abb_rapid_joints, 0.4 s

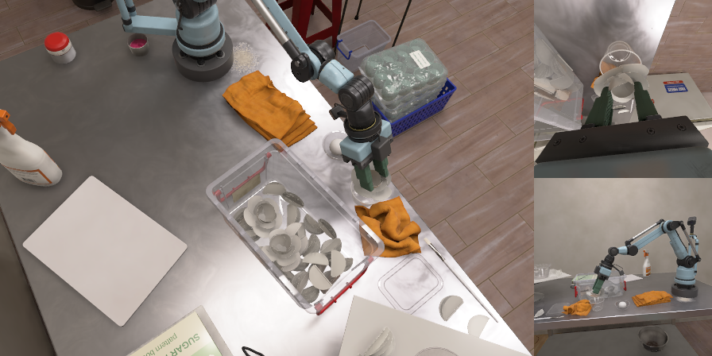R joints -49 34 119 0 62 0, 369 422 107, 31 35 -88, -75 66 0, 37. Camera 789 219 922, -44 -2 -90, -8 100 2
MoveAbsJ [-48.9,34.4,118.6,-0.1,62.1,0.3], vmax, fine, tool0;
g_MoveTo 37.0;

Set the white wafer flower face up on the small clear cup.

MoveAbsJ [-48.9,36.5,121.9,-0.1,62.1,0.4], vmax, fine, tool0;
g_MoveTo 36.6;
